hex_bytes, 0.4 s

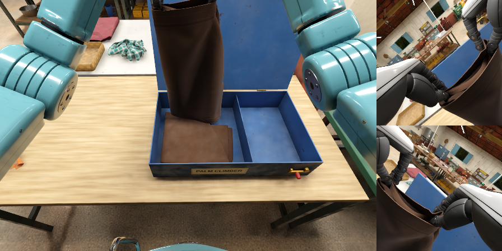R 58 181 567, -23 96 14, -28 -20 94, 0, tips 15 37 125, 21 50 125, 6 50 126. L -79 184 550, 8 97 21, -2 21 -98, 0, tips 16 -36 124, 21 -49 125, 3 -47 122. Base. Head 0 52. Camera 674, 0 79 61, 100 0 0

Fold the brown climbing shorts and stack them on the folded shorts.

7D07E67DC800800800FFF80080080080080080080080080083B8047D1800800800FFF800800800800800800800800800800800800800800
